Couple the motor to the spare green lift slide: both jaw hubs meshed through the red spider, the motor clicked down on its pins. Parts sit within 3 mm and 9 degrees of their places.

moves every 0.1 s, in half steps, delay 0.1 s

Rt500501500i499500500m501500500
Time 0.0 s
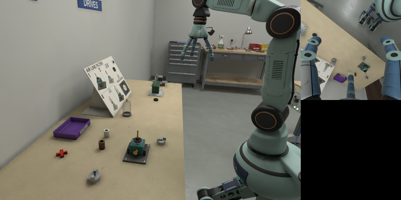C522 R555538488500600500499500400142t500418647i571541647m429541647e617494429

R493502491t500512500i490494500m510494500
R479502477500502500500
R467504460500504500500t500510499i491495499m509495499
R458508445500504500500t500506499i491495499m509495499
R454510429500506500500t500505500i490495500m510495500
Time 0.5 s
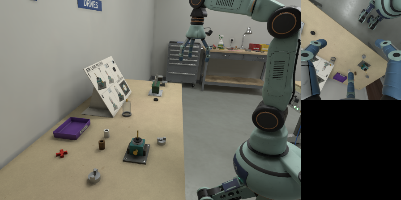C522 R550538482501600500497500400120t500432647i559534647m441534647e617494430

R451510416498506500500t500505500i490494500m510494500
R449512406498506502500t500507500i489494500m511494500
R455514403498506502500t500508500i490494500m510494500
R462516398498508502500t500508500i490494500m510494500
R470516395498508500500t500508500i490494500m510494500
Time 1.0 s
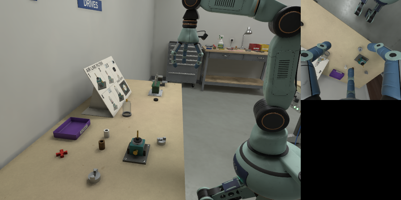C522 R537542457501600501491501400089t500442646i543525647m457525647e619494431

R478516396498506500500t500509500i491495500m509495500
R486518393496506501500t500509500i496497500m504497500
R494520394496506503500t500512500i497498500m503498500
R500522393498508502500t500501500
R506526394498508500500t500509498i485492496m515492496
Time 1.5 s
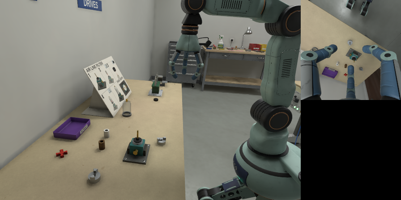C522 R533547428500600501485501401065t500457647i534519647m466519647e620494433

R508528394496506501500t500505500i499500500m501499500
R504530393498506498500
R496532396498506498500t500501501
R488534397498508500500
R482536395496508501500i501500500m499501500
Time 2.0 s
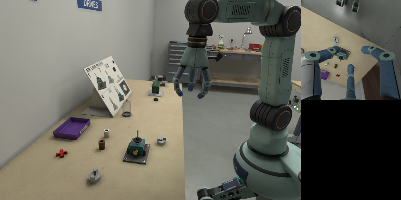C522 R533555399500600501478501402058t500462647i532519647m468518647e615495434

R479540400496506501500
R475542400498506500500
R475546400498508500500
R473550403498508500500
R476556406498506500500
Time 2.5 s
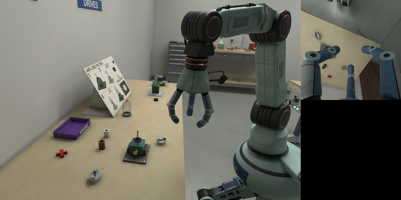C522 R528566371500600501472501404059t500462647i532519647m468519647e600499423

R476560408498506500500
R477566414498506500500
R479574418498508500500
R481578430498508500500
R485580444498506502500
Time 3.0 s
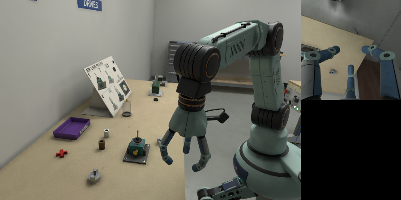C522 R522584347501600501465501406059t500462647i532519647m468519647e587509407

R488580457498504502500
R490572473498504500500
R494564485498504500500
R497554492500504500500
R500534498
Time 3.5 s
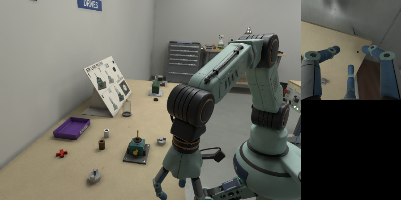C522 R520603338500600500462500408059t500462647i532519647m468519647e580517398

hold
R500502502
hold
hold
B504499499
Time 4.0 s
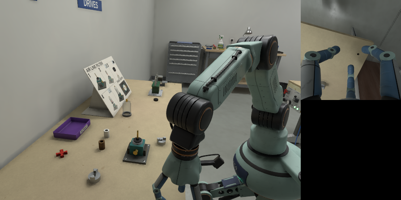C522 R520606338500600500461501408059t500462647i532519647m468519647e579518397

B514496495
B527492490
B539489486
R494502501 B549486482
B555484480
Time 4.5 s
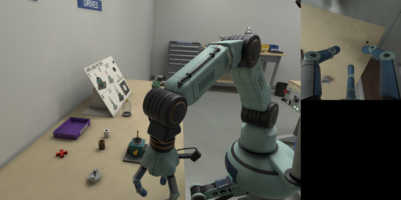C522 R504606346500600500458500409059t500462647i532519647m468519647e568518402

B558483479
B558483479
B553484480
B546486483
B537489486
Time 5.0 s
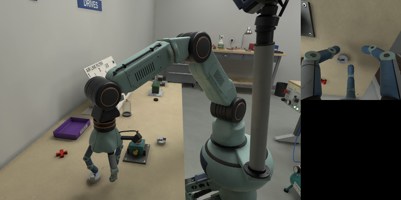C522 R466607365501600500451501413059t500462647i532519647m468519647e535518416

B526493490
B512497495
hold
hold
hold
